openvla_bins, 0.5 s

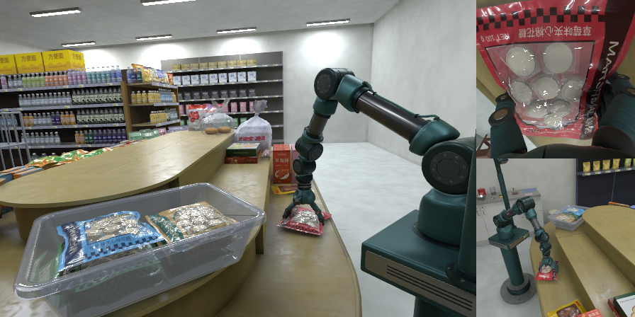R 295 272 1198, 5 98 20, -88 -5 48, 126, tips 0 -76 142, 35 83 140, 12 82 141, -12 82 140, -35 81 141. Camera 534, -4 -98 -20

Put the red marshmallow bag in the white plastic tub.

128 124 127 128 128 128 170 128 146 131 128 112 135 128 112 134 128 111 135 128 112 134
